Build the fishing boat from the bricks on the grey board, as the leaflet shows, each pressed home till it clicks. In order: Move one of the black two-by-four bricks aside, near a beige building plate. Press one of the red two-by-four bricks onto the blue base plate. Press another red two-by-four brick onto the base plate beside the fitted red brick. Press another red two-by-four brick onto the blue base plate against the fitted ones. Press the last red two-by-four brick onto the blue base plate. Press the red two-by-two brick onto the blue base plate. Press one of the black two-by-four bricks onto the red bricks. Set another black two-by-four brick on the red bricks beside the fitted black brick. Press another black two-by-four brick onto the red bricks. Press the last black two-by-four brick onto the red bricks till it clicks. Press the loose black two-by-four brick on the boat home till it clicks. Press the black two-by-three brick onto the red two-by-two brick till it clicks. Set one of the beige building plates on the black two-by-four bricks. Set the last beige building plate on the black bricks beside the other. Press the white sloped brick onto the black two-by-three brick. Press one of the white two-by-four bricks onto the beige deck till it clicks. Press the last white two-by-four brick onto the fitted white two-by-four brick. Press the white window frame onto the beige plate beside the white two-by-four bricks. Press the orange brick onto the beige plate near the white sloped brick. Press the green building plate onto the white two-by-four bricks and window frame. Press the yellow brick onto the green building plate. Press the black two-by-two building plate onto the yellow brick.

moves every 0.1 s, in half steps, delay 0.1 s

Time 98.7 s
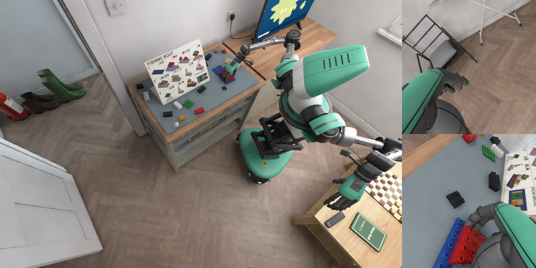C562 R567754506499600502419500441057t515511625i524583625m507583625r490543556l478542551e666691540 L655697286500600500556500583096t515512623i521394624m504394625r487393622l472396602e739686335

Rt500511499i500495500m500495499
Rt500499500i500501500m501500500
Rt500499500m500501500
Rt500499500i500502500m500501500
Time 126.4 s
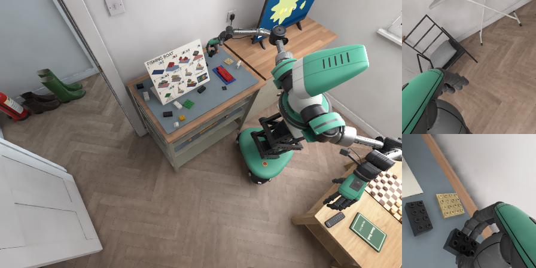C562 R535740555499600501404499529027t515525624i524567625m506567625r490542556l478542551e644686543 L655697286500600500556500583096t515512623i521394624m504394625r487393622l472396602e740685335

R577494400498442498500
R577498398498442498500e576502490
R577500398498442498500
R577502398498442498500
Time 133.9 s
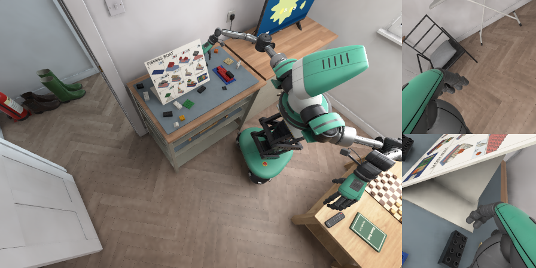C562 R517749541500600500414500450080t515499625i524594625m506594625r490540566l478539559e619700540 L655697286500600500556500583096t515512623i521394624m504394625r487393622l472396602e739686335

R500538498
R500534500
R500522500
R500512500
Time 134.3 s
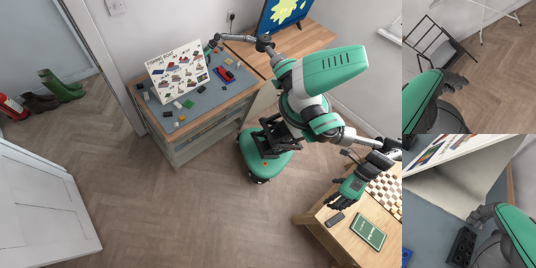C562 R517755541499600500414499449080t515499625i524594625m506594625r490540566l478539559e619701540 L655697286500600500556500583096t515512623i521394624m504394625r487393622l472396602e739686335

hold
hold
Rt500502500i500497500m500497500
Rt500508500i500492500m500492500
R500500500t500511500i500488500m500488500
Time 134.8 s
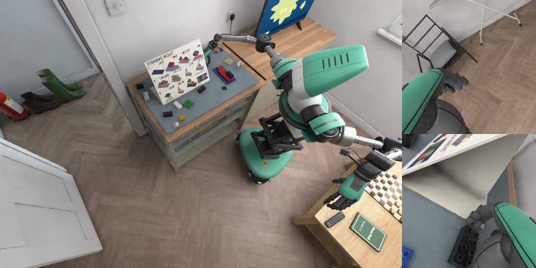C562 R517755541499600500414499449074t515502625i524591625m506591625r490540566l478539559e619701540 L655697286500600500556500583096t515512623i521394624m504394625r487393622l472396602e739686335

Rt500511500i500488500m500488500
Rt500510500i500488500m500488500
Rt500501500i500501500m500500499
Rt501508500i499500500m500499499r500500498l500500499
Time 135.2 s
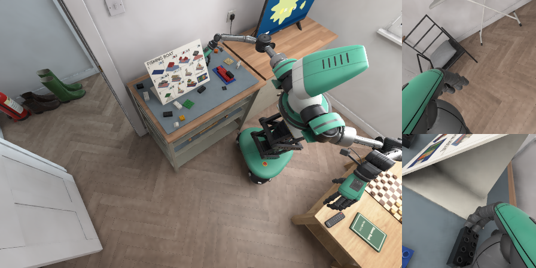C562 R517755541499600500414499449060t515507625i524582626m506582626r490540566l478539559e619701540 L655697286500600500556500583096t515512623i521394624m504394625r487393622l472396602e739686335

Rt501514500i499498500m500497499r500500497l501500497
Rt501513499i499495499m500495499
R500492500t500513499i500493499m500493499r500500497l501501497
R500482498r500500497
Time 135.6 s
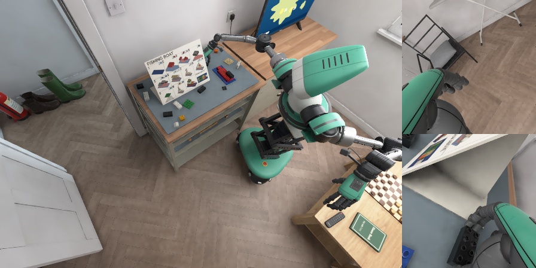C562 R517755541499600500414499449059t515509625i523583625m506583625r490540563l479540556e619701540 L655697286500600500556500583096t515512623i521394624m504394625r487393622l472396602e739686335

R502464500r500500497l500500498
R502454500r500500497l500500498
R500468500
R500488500r500501497l500501498
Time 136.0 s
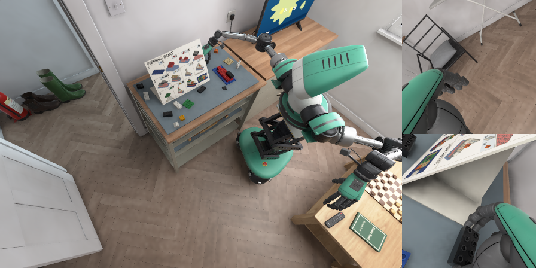C562 R517747541499600500414499449059t515509625i524583625m506583625r491540559l479540554e619700540 L655697286500600500556500583096t515512623i521394624m504394625r487393622l472396602e739686335

hold
R500500500
R500496500r499501499l500501498
R508478507500504500500
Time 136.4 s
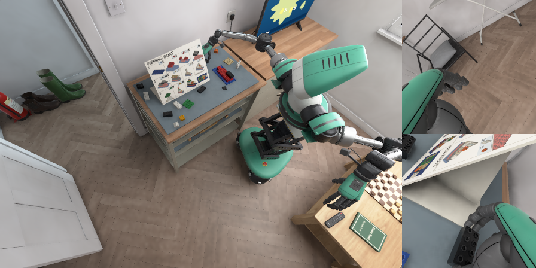C562 R517747541499600500414499449059t515509625i524583625m506583625r490541557l478541552e619700540 L655697286500600500556500583096t515512623i521394624m504394625r487393622l472396602e739686335

R518458517498510500500
R537446539500520500500r500502499
R558444562500528498500
R576458580500532498500e574484513
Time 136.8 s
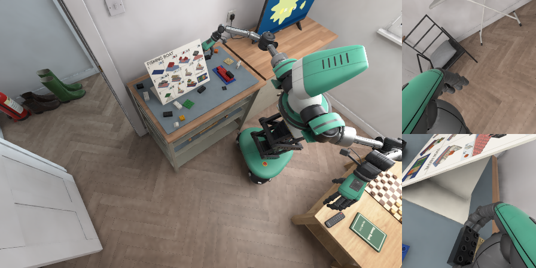C562 R525737549499600500408500461059t515509625i524583625m506583625r490543556l478542551e627697542 L655697286500600500556500583096t515512623i521394624m504394625r487393622l472396602e739686335

R587476592500536500500e584486511
R588492598500536500500e581490506
R588496598500536500500e572486501
R581500596500534498500e557492498
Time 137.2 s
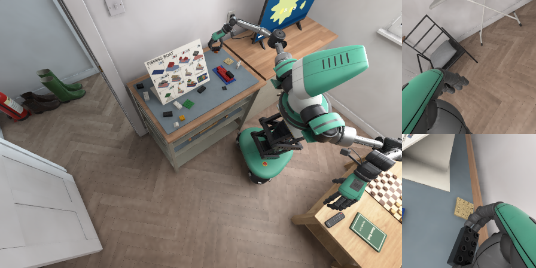C562 R543734570499600500401499487059t515509625i524583625m506583625r490543556l478542551e644694544 L655697286500600500556500583096t515512623i521394624m504394625r487393622l472396602e739686335

R572500589500532498500
R556500572500526500500
R539500551500518500500
R520498527502510500500
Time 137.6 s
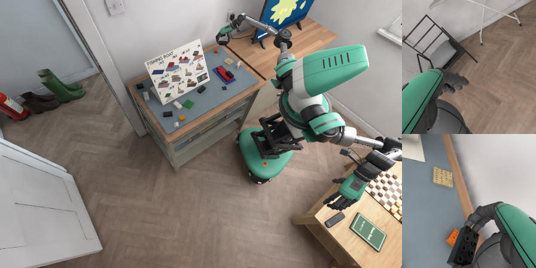C562 R555734586499600499400499507059t515509625i524583625m506583625r490543556l478542551e651693544 L655697286500600500556500583096t515512623i521394624m504394625r487393622l472396602e739685335

hold
hold
hold
R500500500
hold
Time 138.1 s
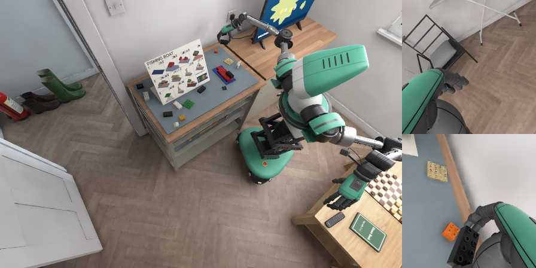C562 R556734587500600500400500509059t515509625i524583625m506583625r490543556l478542551e652693543 L655697286500600500556500583096t515512623i521394624m504394625r487393622l472396602e739685335

B501501499
B505503496
B511507492
B517510488
B523514484
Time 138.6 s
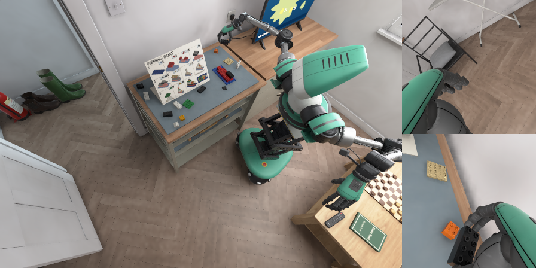C562 R557734587500600500401499510059t515509625i524583625m506583625r490543556l478542551e651693540 L650697285500600500557500582096t515512623i521394624m504394625r487393622l472396602e734685330

B528517480
B533519477
B537521474
B540524471
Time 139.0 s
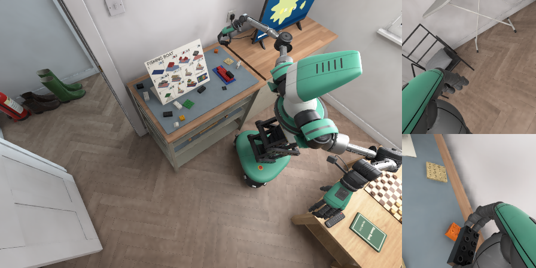C562 R557734583500600500401499516059t515509625i524583625m506583625r490543556l478542551e648693531 L631697276500600500562500578096t515512623i521394624m504394625r487393622l472396602e717685316

B543525469
B546526467
B548528466
Rt502513499 B549529465
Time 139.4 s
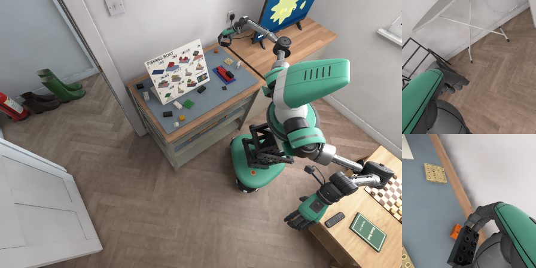C562 R557734578500600500404500527059t515509625i524583625m506583625r490543556l478542551e643693517 L597697264500600500570500571096t515512623i521394624m504394625r487393622l472396602e690685296

B549528465
B549528465
B548528466
B546527467
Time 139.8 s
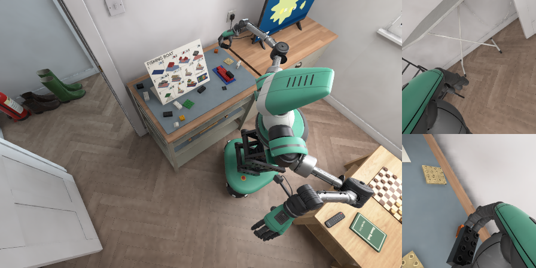C562 R556734573500600501407500536059t516509625i524583625m506583625r490543556l478542551e635693503 L568697257500600500577500564096t515512623i521394624m504394625r487393622l472396602e659685279

B543525469
B540523472
Rt500513499 B536521475
B531518477
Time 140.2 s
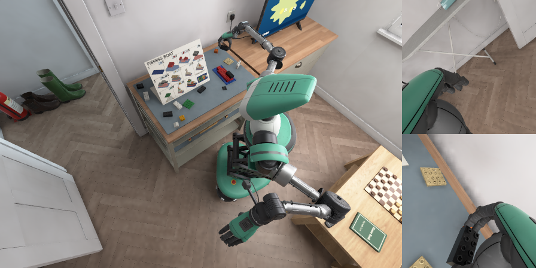C562 R555734568500600501410500544059t516509625i524583625m506583625r490543556l478542551e628693492 L538697253500600500582500557096t515512623i521394624m504394625r487393622l472396602e632685267

B526516480
B521513485
B516510489
B511506493
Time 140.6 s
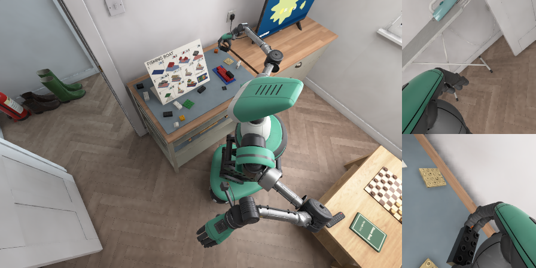C562 R554734566500600501413500549059t516509624i524583625m506583625r490543556l478542551e624693487 L520697251500600500585500552096t515512623i521394624m504394625r487393622l472396602e617685261

B505503496
B503504497
Rt499513499 B506510493
B512519487
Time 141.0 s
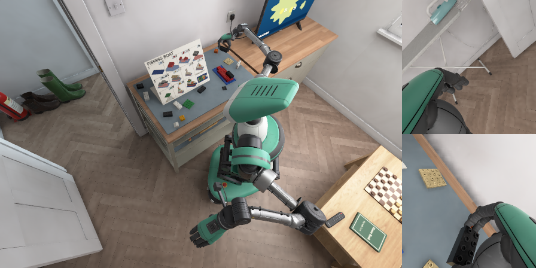C562 R556734565500600500414500551059t515509624i524583625m506583625r490543556l478542551e623693484 L516696252500600499586501551096t515512623i521394624m504394625r487393622l472396602e612685259

B518527480
B524534475
B528540471
B532545467
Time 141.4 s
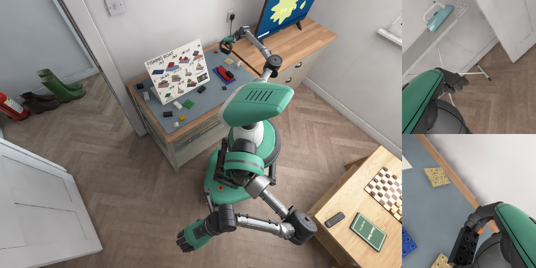C562 R557734556500600500417500556059t515509624i524583625m506583625r490543556l478542551e619693470 L499697246500600500589500546096t515512623i521394624m504394625r487393622l472396602e593686246

B535549463
B537553460
B539555459
B540556458
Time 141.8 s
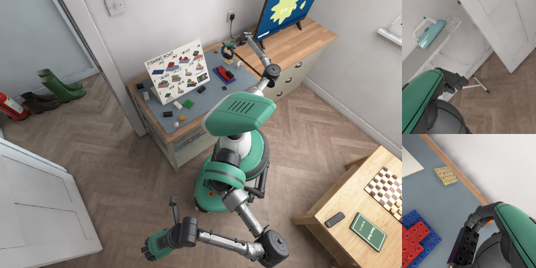C562 R560734541500600500424500565059t515509624i524583625m506583625r490543556l478542551e612693447 L467697239500600500594500535096t515512623i521394624m504394625r487393622l472396602e559685228

B540556458
B539555459
B537553461
B535550464
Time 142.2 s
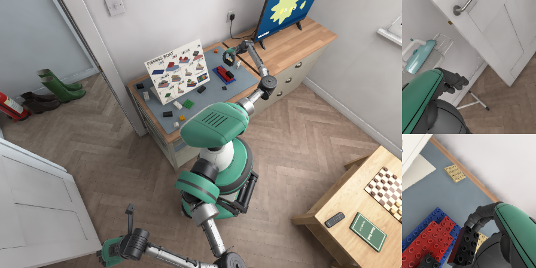C562 R561734524500600501432500574059t515509624i524583625m506583625r490543556l478542551e601693425 L430697236500600500597500523096t515512623i521394624m504394625r487393622l472396602e521685213

B531545467
B527539471
B523532476
B518526481
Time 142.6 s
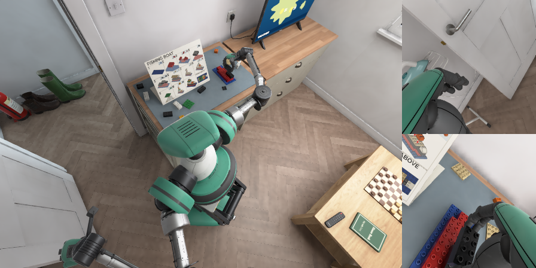C562 R559734510500600501440500580059t515509624i524583625m506583625r490543556l478542551e591693409 L402698236500600500599500514096t515512623i521394624m504394625r487393622l472396602e493685205

Rt502513499 B512518486
B506510492
hold
hold
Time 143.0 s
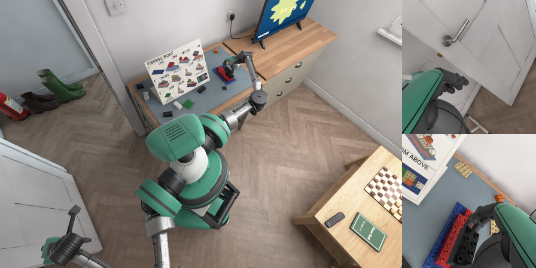C562 R559733505500600501443500582059t516509624i524583625m506583625r490543556l478542551e588693404 L392698237500600500599500510096t515512623i521394624m504394625r487393622l472396602e485685204

hold
hold
hold
hold
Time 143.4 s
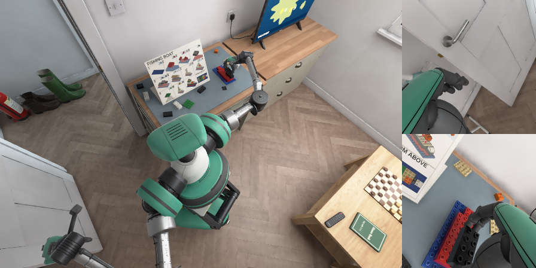C562 R560734506500600500442500582059t516509624i524583625m506583625r490543556l478542551e588693405 L393697237500600500599500510096t515512623i521394624m504394625r487393622l472396602e485685204

Rt500513499
hold
hold
hold
